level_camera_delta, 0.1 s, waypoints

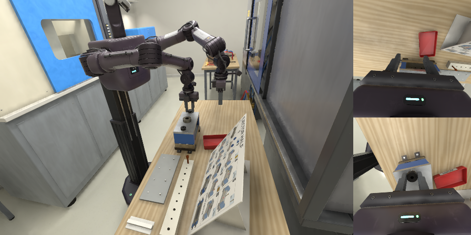R 34 477 931, 0 100 0, 92 0 -38, 28. L 204 387 848, 0 100 0, -24 0 -97, 62. Base. Camera 624, -5 49 87, 99 10 0

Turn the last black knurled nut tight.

R500501500500578500494 L501499500500500499500 B500500500
